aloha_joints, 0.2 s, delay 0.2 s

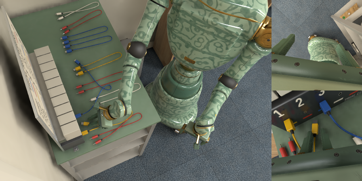R joints 49 2 -31 45 3 -88 106, 648 -272 860, 43 -57 -70, -78 -62 2, 22. L joints 17 -4 -3 90 42 -128 49, 430 198 790, 0 0 -100, 0 -100 0, 110. Torso joints 383. Base. Camera 934 40 2041, -42 -16 -89, -50 87 8
[0.296, -0.075, -0.058, 1.573, 0.738, -2.239, 0.861, 1.00, 0.861, 0.039, -0.539, 0.789, 0.054, -1.536, 1.841, 0.20, 0.383, 0.000, 0.000, 0.000]

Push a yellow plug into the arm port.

[0.298, -0.076, -0.058, 1.572, 0.738, -2.241, 0.862, 1.00, 0.870, 0.041, -0.547, 0.750, 0.052, -1.503, 1.838, 0.05, 0.382, 0.000, 0.000, 0.000]
